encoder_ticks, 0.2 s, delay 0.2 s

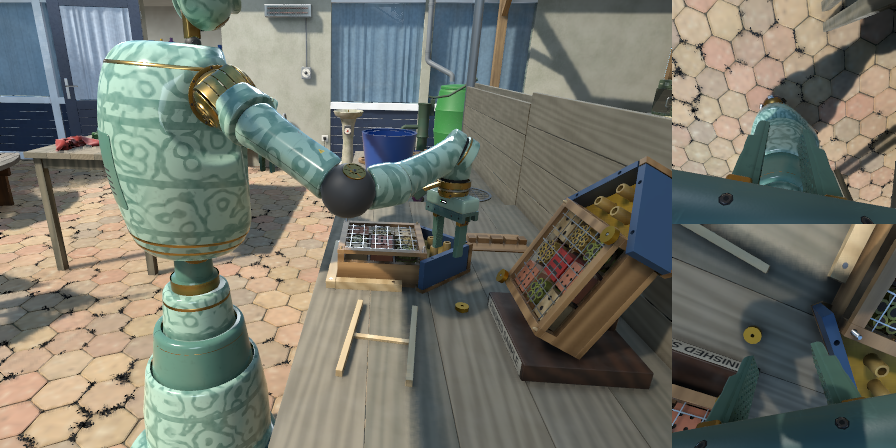R joints 38 58 -27 90 106 -124 -124, 455 -455 135, 0 0 -100, -1 100 0, 53. L joints 25 63 -24 128 117 -130 -54, 343 330 162, 0 -1 -100, 54 -84 1, 29. Torso joints 383. Base. Camera -208 -1124 514, 47 82 -34, 87 -49 1
2484,2705,1739,3068,3254,638,642,53,2332,2769,1775,3509,3374,566,1429,29,383,0,0,2048

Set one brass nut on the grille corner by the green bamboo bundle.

2493,2706,1784,2956,3223,649,408,53,2332,2770,1775,3509,3374,566,1429,29,383,0,0,2048
